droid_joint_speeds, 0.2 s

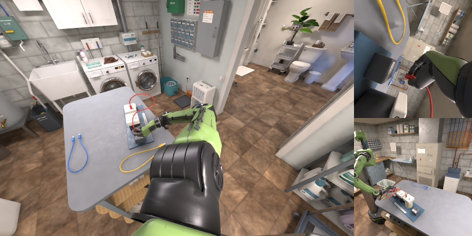R joints -28 66 71 56 -26, 428 -496 116, 97 -6 -23, 7 100 4, 10, tips 15 34 124, 24 58 126, 6 59 125, -10 43 55. Torso joints 811. Base. Head -77 44. Camera 68 -81 691, 16 -70 -70, -98 -22 0

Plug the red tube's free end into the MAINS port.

[-0.01, -0.01, -0.04, 0.05, -0.01, 1.00, -0.001, -0.034, 0.021, 0.004, 0.019, 0.008, 0.002, 0.016, 0.012, 0.000, 0.000, 0.000, 0.000, 0.000, 0.000, 0.00, 0.00, 0.00]
